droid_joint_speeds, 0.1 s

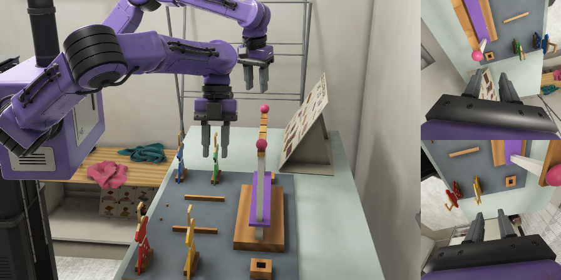R joints 133 27 57 100 83 110 -63, 472 -153 304, -2 -29 -96, 100 -9 1, 32. L joints 146 11 24 77 -4 -89 106, 579 209 359, 7 11 -99, -84 54 0, 38. Torso joints 734. Base. Camera 521 -1157 740, -5 93 -37, 100 5 -1

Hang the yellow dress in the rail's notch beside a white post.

[-0.14, -0.08, -0.23, 0.47, -0.26, -0.09, 0.50, 0.66, 0.13, 0.44, 0.12, 0.35, -0.35, 0.08, -0.61, 0.62, 0.004, 0.000, 0.000, 0.00]
